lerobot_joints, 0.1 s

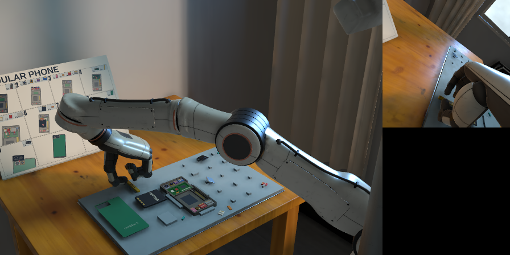R joints -46 54 43 -79 135 76, 596 395 774, -1 0 -100, 13 -99 0, 2, tips 25 49 155, 27 84 157, 8 61 106, -14 57 94, -31 55 84. Torso joints 283. Camera -494 671 1511, 82 -35 -45, -39 -92 0
{"j1.pos": -46.4, "j2.pos": 54.2, "j3.pos": 43.0, "j4.pos": -79.3, "j5.pos": 134.8, "j6.pos": 76.2, "grip.pos": 1, "thumb_x.pos": 24.5, "thumb_y.pos": 49.4, "thumb_z.pos": 154.9, "index_x.pos": 26.7, "index_y.pos": 83.8, "index_z.pos": 157.0, "middle_x.pos": 8.1, "middle_y.pos": 61.3, "middle_z.pos": 105.7, "ring_x.pos": -14.1, "ring_y.pos": 56.9, "ring_z.pos": 93.6, "little_x.pos": -30.6, "little_y.pos": 55.4, "little_z.pos": 84.3, "t1.pos": 283.4}

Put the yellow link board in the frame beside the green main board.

{"j1.pos": -46.4, "j2.pos": 54.0, "j3.pos": 43.9, "j4.pos": -78.0, "j5.pos": 133.2, "j6.pos": 77.8, "grip.pos": 1, "thumb_x.pos": 24.6, "thumb_y.pos": 49.7, "thumb_z.pos": 155.1, "index_x.pos": 25.9, "index_y.pos": 83.8, "index_z.pos": 157.0, "middle_x.pos": 8.8, "middle_y.pos": 61.3, "middle_z.pos": 105.7, "ring_x.pos": -14.1, "ring_y.pos": 56.9, "ring_z.pos": 93.7, "little_x.pos": -30.2, "little_y.pos": 55.4, "little_z.pos": 84.4, "t1.pos": 283.5}
